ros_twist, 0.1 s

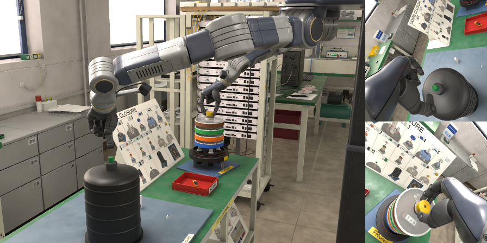R 479 -141 246, -1 1 -100, 100 0 -1, 23, tips 15 27 125, 24 65 126, 6 66 125, -10 43 56, -22 41 51. L 509 508 279, 0 0 -100, -64 77 0, 30, tips 16 -16 107, 16 -78 107, 7 -44 74, -10 -40 66, -21 -39 59. Base. Camera -110 1341 611, 42 -87 -25, -90 -44 0

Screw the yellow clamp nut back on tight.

right_twist: {linear: {x: -0.003, y: 0.000, z: 0.009}, angular: {x: 0.01, y: -0.03, z: -2.05}}
right_gripper: {position: 0.008}
right_thumb: {thumb_x: 0.000, thumb_y: 0.000, thumb_z: 0.000}
right_index: {index_x: 0.000, index_y: 0.000, index_z: 0.000}
right_middle: {middle_x: 0.000, middle_y: 0.000, middle_z: 0.000}
right_ring: {ring_x: 0.000, ring_y: 0.000, ring_z: 0.000}
right_little: {little_x: 0.000, little_y: 0.000, little_z: 0.000}
left_twist: {linear: {x: 0.000, y: 0.000, z: 0.000}, angular: {x: 0.00, y: 0.00, z: 0.00}}
left_gripper: {position: 0.030}
left_thumb: {thumb_x: 0.000, thumb_y: 0.000, thumb_z: 0.000}
left_index: {index_x: 0.000, index_y: 0.000, index_z: 0.000}
left_middle: {middle_x: 0.000, middle_y: 0.000, middle_z: 0.000}
left_ring: {ring_x: 0.000, ring_y: 0.000, ring_z: 0.000}
left_little: {little_x: 0.000, little_y: 0.000, little_z: 0.000}
cmd_vel: {linear: {x: 0.000, y: 0.000}, angular: {z: 0.00}}
